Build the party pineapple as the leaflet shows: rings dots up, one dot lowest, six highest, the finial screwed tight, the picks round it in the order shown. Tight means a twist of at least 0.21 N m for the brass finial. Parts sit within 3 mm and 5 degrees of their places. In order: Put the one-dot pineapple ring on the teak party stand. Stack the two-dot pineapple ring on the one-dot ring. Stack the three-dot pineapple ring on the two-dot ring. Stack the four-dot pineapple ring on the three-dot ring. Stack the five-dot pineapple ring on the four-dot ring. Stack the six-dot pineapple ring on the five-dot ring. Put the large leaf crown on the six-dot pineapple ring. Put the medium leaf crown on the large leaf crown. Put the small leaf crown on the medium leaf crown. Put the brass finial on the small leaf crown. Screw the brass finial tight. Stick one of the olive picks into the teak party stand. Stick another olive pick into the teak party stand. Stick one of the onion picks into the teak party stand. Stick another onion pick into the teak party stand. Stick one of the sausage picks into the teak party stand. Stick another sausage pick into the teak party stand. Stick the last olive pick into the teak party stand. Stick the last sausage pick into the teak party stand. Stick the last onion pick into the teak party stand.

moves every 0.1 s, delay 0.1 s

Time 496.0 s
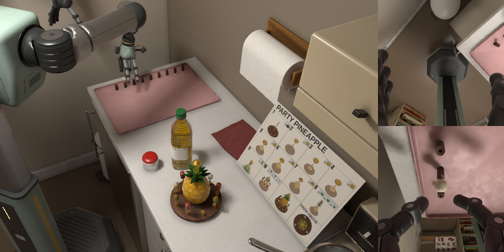C543 R425755615478596486553500415032t500475645i523602629m500524646r477603629e452651558 L364698635500600500593500463126t500576645i523426647m500426647r477426647e298603604

R500519499
R500512499
hold
hold
hold
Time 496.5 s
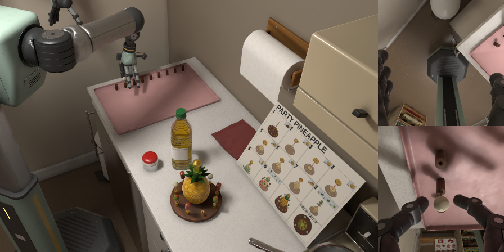C543 R425762616478596486553500415032t500475645i523602629m500524646r477603629e450657559 L364698635500600500593500463126t500576645i523426647m500426647r477426647e298603604

hold
hold
R500499498
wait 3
Rt500503500m500497500
Rt500505500m500495500
hold
Rt500505500m500495500
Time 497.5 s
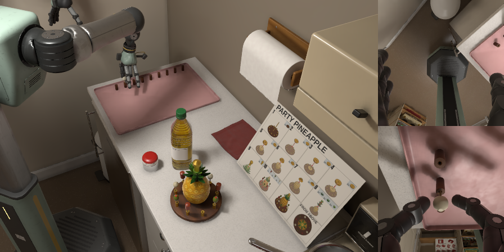C543 R425762615478597486553500415026t500477645i523602629m500521646r477603629e450657559 L364698635500600500593500463126t500576645i523426647m500426647r477426647e298603604

Rt500505500m500495500
Rt500505500m500495500
Rt500505500m500495500
Rt500502499m500496498r500499501
Rt500504498i500496503m500491496r500496504
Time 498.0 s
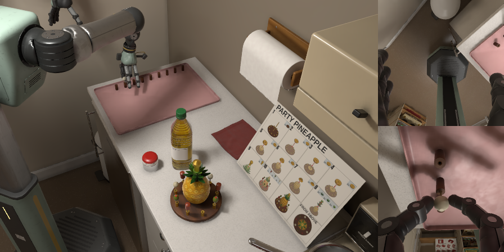C543 R425762615478597486553500415017t500482645i523602629m500517647r477603629e450657559 L364698635500600500593500463126t500576645i523426647m500426647r477426647e298603604

Rt500507496i500494505m500487494r500494505
R499493498t500508497i500494505r500494505
R499481498t500508497i500494505m500488496r500494505
R500470496i500494505r500494505
R501464493i500493505m500489496r500493505
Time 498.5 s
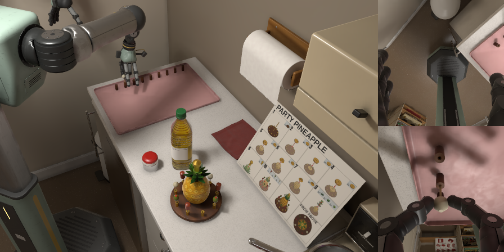C543 R425757615478597486553500415015t500482644i523595635m500515646r477596635e451655558 L364698635500600500593500463126t500576645i523426647m500426647r477426647e298603604

R504469481i500493504
R509481463500500499500i500493504
R513491449501500499500i500493504r500496503
R514495446i500493504r500495503
R514495445501501500500i500493503r500497502
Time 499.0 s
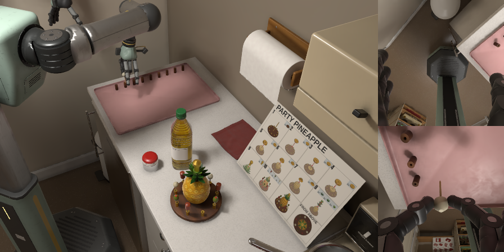C543 R430745599479597488553501415015t500482644i523585642m500515646r477588640e467647545 L364698635500600499593500463126t500576645i523426647m500426647r477426647e298603604

R513496446501502501500r500499500
R512498445500504501500i500497501r500499500
R510499445499506502500e523498452
R509499447499507503500i500499501r500497502e519501450
R509500447499509503500r500496502e516504446
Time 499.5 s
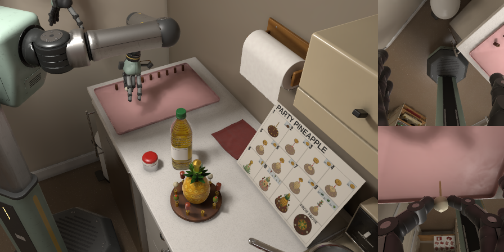C543 R437744570476597491546503411015t500482644i523578644m500515646r477584642e484646518 L365698635500600500593500463126t500576645i523426647m500426647r477426647e298603604

R508501444499511504500e514504441
R508502445499512504500
R507502445499513504500
R506502446499513505500r500498501
R506503444499514505500
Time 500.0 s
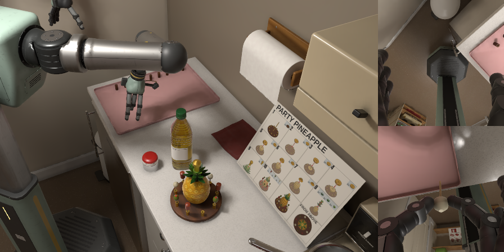C543 R442745540468595496525504403015t500482644i523578645m500515646r477580644e490648484 L365698634500600500593500463126t500576645i523426647m500426647r477426647e298603604

R506503446499515505500
R506504446498515506500
R506504445498516506500e471500435
R507503445498516506500e466498438
R507502446499516505500
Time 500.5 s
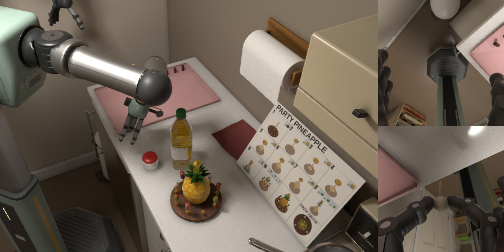C543 R446747511458591504496503400015t500482644i523578645m500515646r477579645e480648445 L365698635500600500593500463126t500576645i523426647m500426647r477426647e299603604

R509502445498517504500
R511502447498516504500e461491458
R512501448498515503500e461490465 Le502501500
R514500447498516503500e463490470
R516499449498515502500
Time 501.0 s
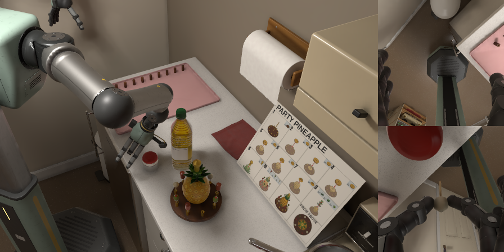C543 R452748482455588515466499406015t500482644i523578645m500515646r477579645e457644418 L365698634500600500593500463126t500576645i523426647m500426647r477426647e299604604

R519499447498515501500
R521496450498515500500
R523496450497514499500e481491490
R525495452497513499500e486493492
R526494455497513498500e491493496
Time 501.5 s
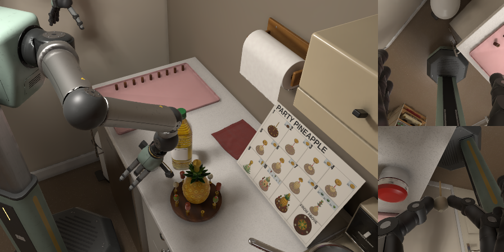C543 R464747455459588524442495419015t500482644i523578645m500515646r477579645e443637409 L365698635500600500593500463126t500576645i523426647m500426647r477426647e299603605

R529493455497513497500e494493498
R530492457497512496500e498495500
R532492459496512496500
R534492460496512496500
R537493463496513495500
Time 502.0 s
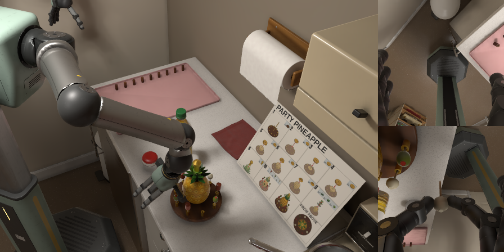C543 R482743431471592527424495436015t500482644i523578645m500515646r477579645e440633408 L365698635500600500593500463126t500576645i523426647m500426647r477426647e299603605

R540494467496513495500
R543497475496513495500e520510510
R546500489496512495500e521514510
R547505503496511495500
R542511515496509496500
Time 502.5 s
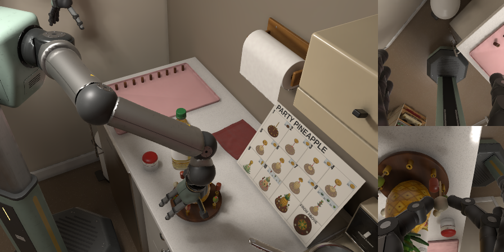C543 R506742419485595526410498455015t500482644i523578645m500515646r477579645e449636413 L365698634500600500593500463126t500576645i523426647m500426647r477426647e299603605

R531515517497506497500
R516518511
R504515503
R499507499
hold
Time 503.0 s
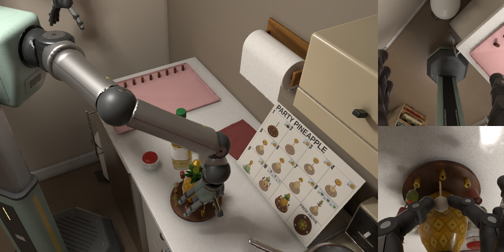C543 R518750425490597524408500462015t500482644i523578645m500515646r477579645e459643419 L365698635500600500593500463126t500576645i523426647m500426647r477426647e299603605

hold
R499499501500501500500
hold
hold
R498500499
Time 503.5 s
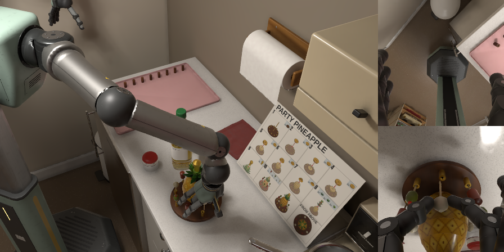C543 R518750425490597524407500463015t500482644i523578645m500515646r477579645e459644419 L365698635500600500593500463126t500576645i523426647m500426647r477426647e299603605

R497500499501500500500
R497501500502500501500
R497501500503500501500
R497501500502500501500
R497501500501499501500
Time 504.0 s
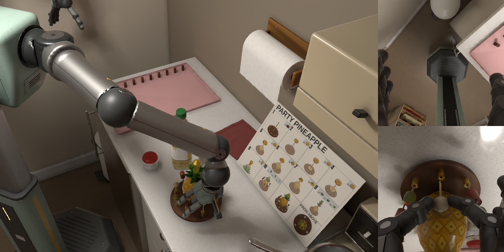C543 R517751425489596526407500463015t500482644i523578645m500515646r477579645e459644420 L365698635500600500593500463126t500576645i523426647m500426647r477426647e299603605

R498501501
hold
R498500499
hold
hold
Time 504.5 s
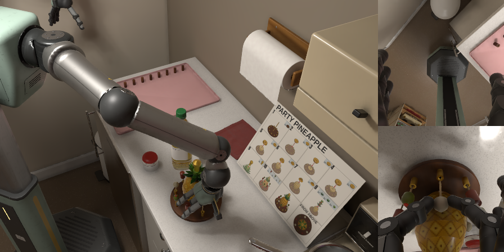C543 R517752425488596527408499462015t500482644i523578645m500515646r477579645e460645420 L365698635500600500593500463126t500576645i523426647m500426647r477426647e299603605

hold
hold
R499499500
R498499501
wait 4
R499499498
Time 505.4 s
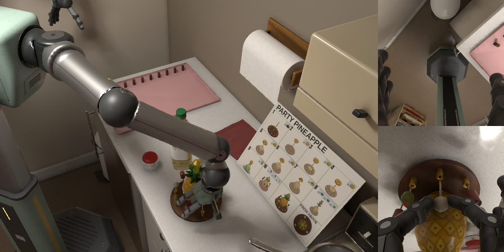C543 R517752425488596527408499462015t500482644i523578645m500515646r477579645e460645420 L365698635500600500593500463126t500576645i523426647m500426647r477426647e299603605

hold
hold
R498501499
R498503499
R499503499
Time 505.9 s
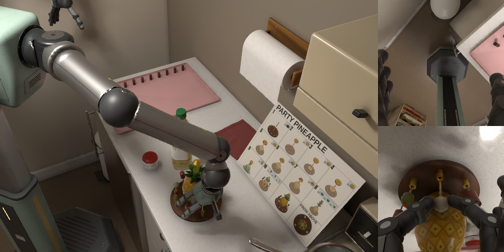C543 R517752425488596527408499462015t500482644i523578645m500515646r477579645e460645420 L365698635500600500593500463126t500576645i523426647m500426647r477426647e299603605

R499503500
R498506500
R498509500
R499509500
R499507500
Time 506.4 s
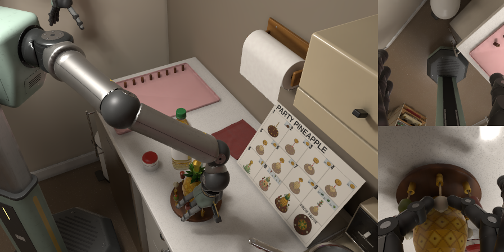C543 R517756425488596527408499462015t500482644i523578645m500515646r477579645e461647421 L365698635500600500593500463126t500576645i523426647m500426647r477426647e299603605

R498503499
R498501499
hold
hold
R499499499
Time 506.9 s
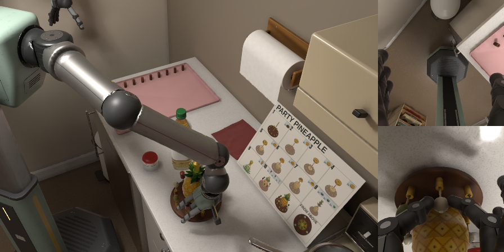C543 R517758425488596527407499462014t500483644i523578645m500515646r477579645e462648422 L364698635500600500593500463126t500576645i523426647m500426647r477426647e299603605

hold
R499500500
hold
Rt500507498m500491497
Rt500503499m500496499
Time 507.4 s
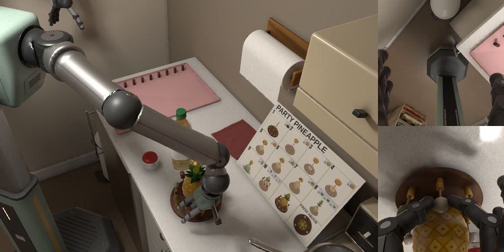C543 R517758425488596527407499462014t500483644i523578645m500515646r477579645e462648422 L365698635500600500593500463126t500576645i523426647m500426647r477426647e299603605

Rt500499500m500500501
Rm500501500
Rt500499500
Rt500499500m500501499
Rt500497500m500502500
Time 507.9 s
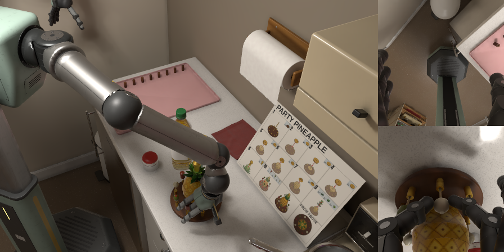C543 R517758425488596527408499462018t500481644i523578645m500517646r477579645e462648422 L365698635500600500593500463126t500576645i523426647m500426647r477426647e299603605

Rt500493500i500506497m500506500r500506497
Ri500514492m500507500r500513492
Ri500516491r500514492
Rt500497501i500515490m500503501r500513491
Ri500512491r500512491
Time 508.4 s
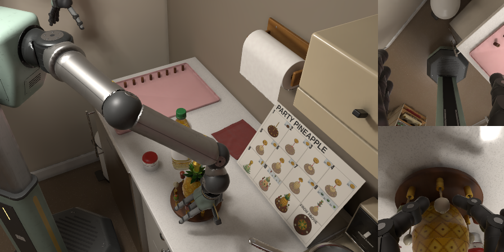C543 R517758425488596527408499462030t500475644i523589639m500523646r477590639e462648422 L365698635500600500593500463126t500576645i523426647m500426647r477426647e299603605

R498498500i500508493
R498490500i500505496r500506495
R498479499i500503498
R497468492
R496461485
